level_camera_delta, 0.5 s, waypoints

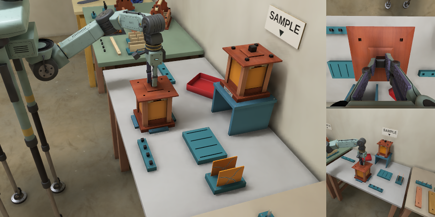R -31 651 1088, 0 100 0, -30 0 95, 23. Base. Camera 859, 1 59 81, 100 -2 0

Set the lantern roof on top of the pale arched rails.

R500501499500500500512 B500500500
